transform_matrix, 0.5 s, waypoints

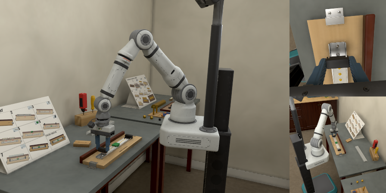R 440 296 66, -1 -1 -100, 97 -23 0, 45. Base. Camera 35 1494 587, 16 -97 -20, -98 -17 3
matrix: 0.234 0.972 -0.007 0.440 0.972 -0.234 -0.008 0.296 -0.009 -0.005 -1.000 0.066; gripper: 0.045
base: 0.000 0.000 0.000

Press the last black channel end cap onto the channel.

matrix: 0.234 0.972 -0.007 0.447 0.972 -0.234 -0.008 0.316 -0.009 -0.005 -1.000 0.053; gripper: 0.035
